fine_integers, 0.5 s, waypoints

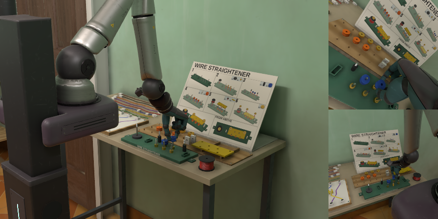R 449 -17 57, 0 0 -100, 100 1 0, 11, tips 15 28 124, 15 64 126, 7 44 65, -10 42 58, -22 41 52. Base. Camera -634 -1068 632, 67 68 -30, 71 -70 0
44949,-1683,5694,-22097,-22328,-26,1080,1476,2831,12420,1501,6410,12556,671,4412,6478,-996,4167,5756,-2169,4116,5185,0,0,0

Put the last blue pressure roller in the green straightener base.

44972,-1724,3428,-22103,-22327,-22,0,1594,3661,12264,1604,5593,12353,662,4413,6468,-1005,4183,5747,-2089,4031,5233,6,-2,0
